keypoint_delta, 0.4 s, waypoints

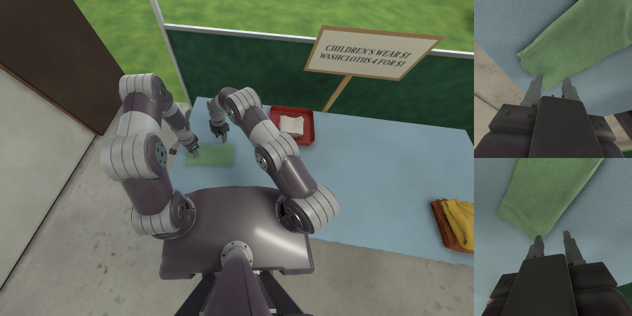R -86 767 480, 3 99 -10, -74 9 66, 41. L -231 771 390, 0 100 -6, 71 -5 -70, 41. Base. Camera 836, 0 91 42, 100 0 0

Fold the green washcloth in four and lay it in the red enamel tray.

R467509478509505531483498486 L539511458515501532486498485 B500500500
